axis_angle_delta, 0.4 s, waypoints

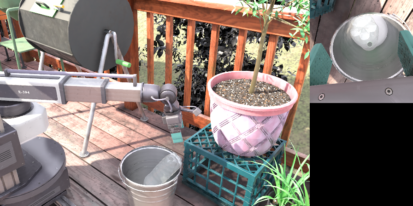R 456 -583 438, 15 -21 -97, -82 -57 0, 94. Camera -381 -1189 1135, 66 58 -48, 66 -75 0

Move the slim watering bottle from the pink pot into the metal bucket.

done
